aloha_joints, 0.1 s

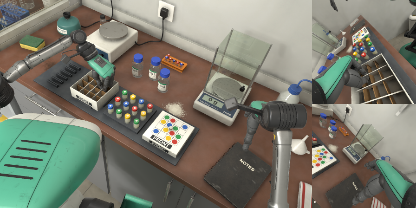R joints 152 83 -81 99 -87 106 -164, 434 -433 1138, 0 -1 -100, 100 0 0, 96, tips 15 -12 123, 21 106 124, 4 106 125, -13 107 122, -28 104 102. L joints 117 33 -86 67 129 -85 -62, 596 92 945, -3 -3 -100, 15 99 -3, 0, tips 15 -36 125, 17 -51 126, 7 -44 64, -10 -42 57, -22 -41 52. Torso joints 122. Base. Camera -67 -270 1724, 64 14 -76, 30 -95 8
[2.043, 0.577, -1.504, 1.168, 2.253, -1.478, -1.078, 0.00, 0.015, -0.036, 0.125, 0.017, -0.051, 0.126, 0.007, -0.044, 0.064, -0.010, -0.042, 0.057, -0.022, -0.041, 0.052, 2.647, 1.443, -1.408, 1.721, -1.517, 1.855, -2.860, 1.00, 0.015, -0.012, 0.123, 0.021, 0.106, 0.124, 0.004, 0.106, 0.125, -0.013, 0.107, 0.122, -0.028, 0.104, 0.102, 0.122, 0.000, 0.000, 0.000]

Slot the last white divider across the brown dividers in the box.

[2.045, 0.570, -1.499, 1.153, 2.257, -1.497, -1.094, 0.00, 0.015, -0.033, 0.125, 0.016, -0.057, 0.127, 0.007, -0.044, 0.065, -0.011, -0.041, 0.058, -0.022, -0.042, 0.052, 2.647, 1.443, -1.408, 1.722, -1.516, 1.855, -2.860, 1.00, 0.015, -0.012, 0.123, 0.021, 0.106, 0.124, 0.004, 0.106, 0.125, -0.013, 0.107, 0.122, -0.028, 0.104, 0.102, 0.122, 0.000, 0.000, 0.000]
